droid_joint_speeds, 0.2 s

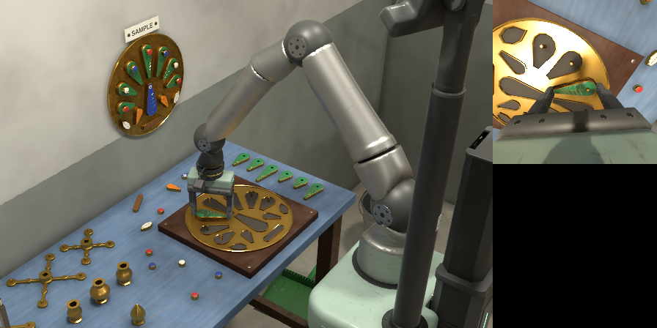R joints 12 39 18 110 -21 34 -97, 529 21 45, 0 0 -100, 90 44 0, 82. Torso joints 486. Camera -382 1093 1124, 50 -67 -55, -80 -60 0

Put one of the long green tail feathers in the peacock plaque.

[-0.01, 0.03, -0.01, -0.01, -0.01, -0.02, 0.01, 0.11, 0.000]
